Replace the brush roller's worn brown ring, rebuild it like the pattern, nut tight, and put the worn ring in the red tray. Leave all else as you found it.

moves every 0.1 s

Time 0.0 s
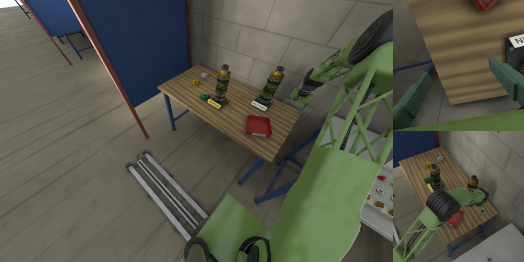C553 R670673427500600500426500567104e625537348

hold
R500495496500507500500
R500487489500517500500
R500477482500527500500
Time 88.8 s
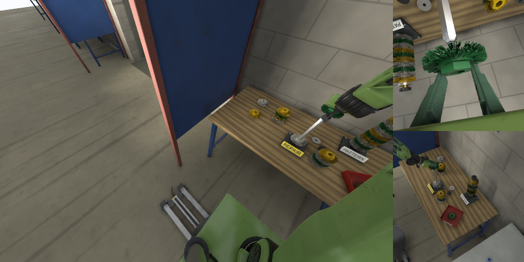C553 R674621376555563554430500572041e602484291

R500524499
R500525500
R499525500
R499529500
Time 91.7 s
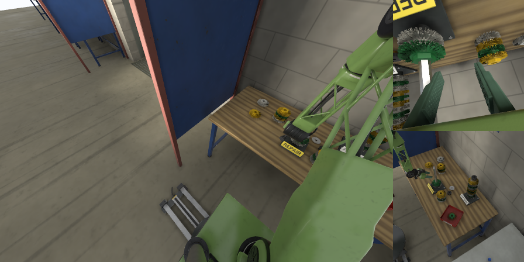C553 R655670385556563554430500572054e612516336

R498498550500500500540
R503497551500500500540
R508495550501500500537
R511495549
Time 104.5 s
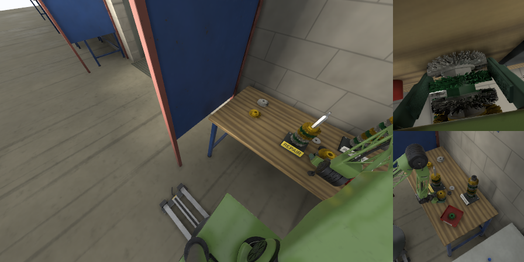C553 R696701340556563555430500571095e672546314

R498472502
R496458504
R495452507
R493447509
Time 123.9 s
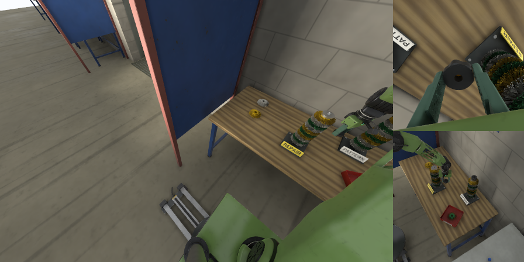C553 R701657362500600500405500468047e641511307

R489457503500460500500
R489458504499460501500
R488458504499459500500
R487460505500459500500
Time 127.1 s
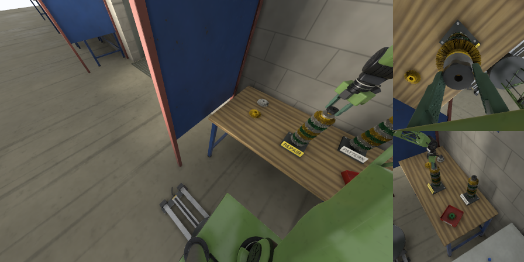C553 R671626373500600500515500401047e614493301

R500501500500542500500
R500501500500542500500
R500501500500542500500
R500501500500542500500
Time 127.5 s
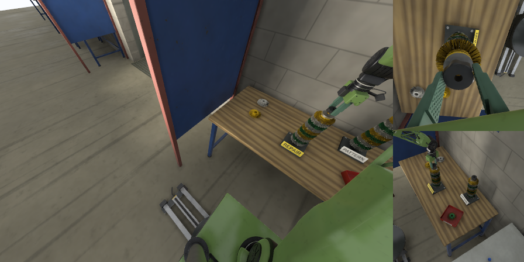C553 R671626373500600500454500411047e614493301

R500501500500541500500
R500501500500541500500
R500501500500542500500
R500501500500542500500
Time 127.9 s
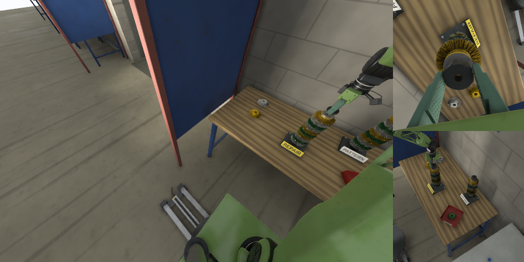C553 R671626373500600500411500455047e614493301

R500501500500541500500
R500501500500541500500
R500501500500542500500
R500501500500542500500
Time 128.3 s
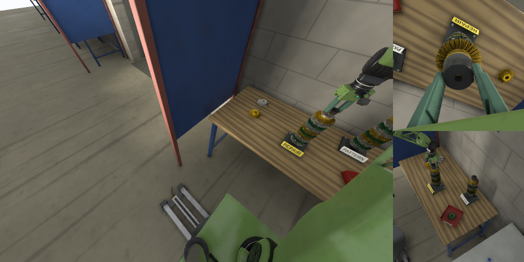C553 R671626373500600500401500516047e614493301

R500501500500542500500
R500501500500541500500
R500501500500541500500
R500501500500541500500
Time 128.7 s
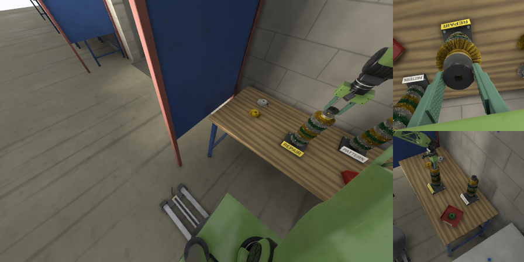C553 R671626373500600500429500570047e614493301

R500501500500542500500
R500501500500542500500
R500501500500541500500
R500501500500541500500
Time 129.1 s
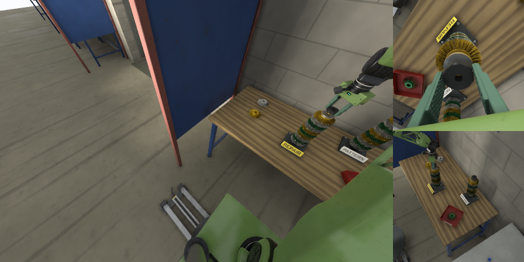C553 R671626373500600500484500599047e614493301

R500501500500541500500
R500501500500542500500
R500501500500542500500
R500501500500541500500
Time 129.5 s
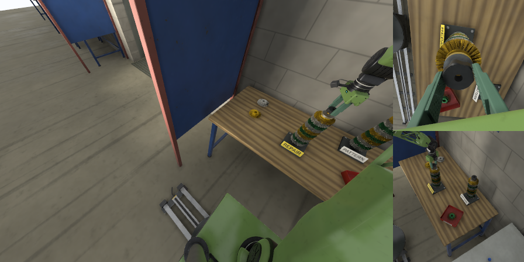C553 R671626373500600500545500589047e614493301

R500501500500541500500
R500501500500541500500
R500501500500542500500
R500501500500542500500
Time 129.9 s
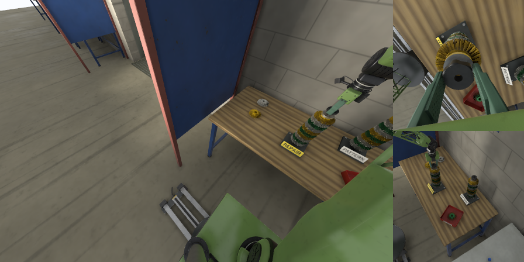C553 R671626373500600500588500547047e614493301

R500501500500541500500
R500501500500541500500
R500501500500541500500
R500501500500542500500
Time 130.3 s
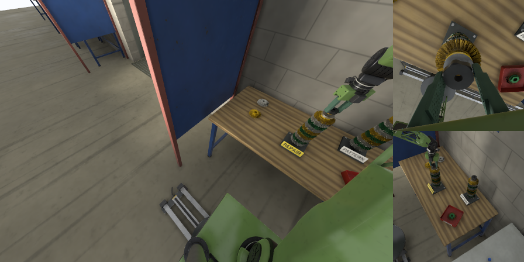C553 R671626373500600500599500487047e614493301

R500501500500537500500
R500501500500521500500
hold
hold
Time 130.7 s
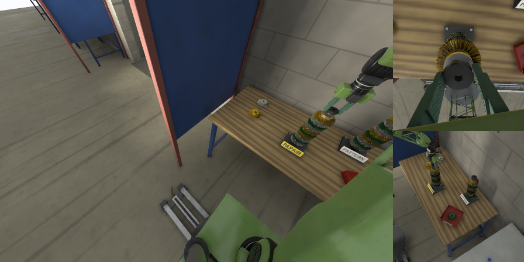C553 R671626373500600500589500453047e614493301

R500501500500482500510
R500501500500465500508
R500501500500458500500
R500500500500458500500
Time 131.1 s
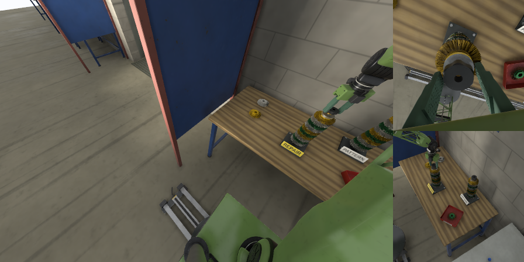C553 R671626373500600500600500493055e614493301

R500499500500458500500
R500500500500459500500
R500500500500459500500
R500500500500459500500
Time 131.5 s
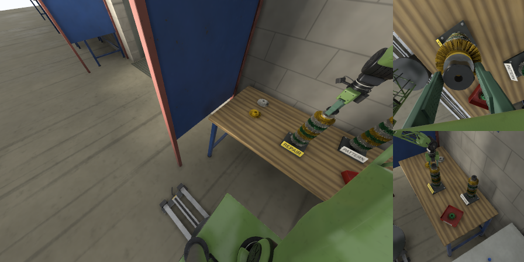C553 R671626373500600500585500553055e614493301

R500500500500459500500
R500500500500458500500
R500500500500458500500
R500500500500459500500
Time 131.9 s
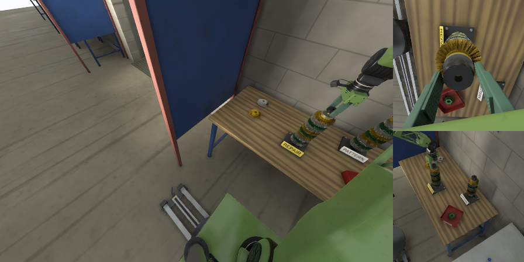C553 R671626373500600500538500593055e614493301

R500500500500459500500
R500500500500459500500
R500500499500459500500
R500500499500459500500
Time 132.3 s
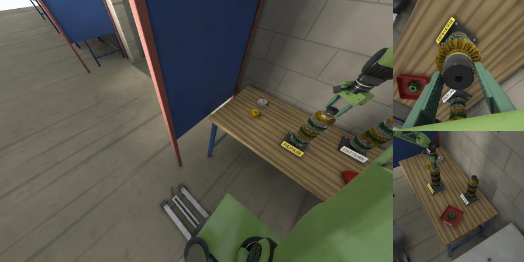C553 R671626373500600500477500597055e614493301

R500500500500459500500
R500500501500459500500
R500500500499458500500
R500500500499458500500
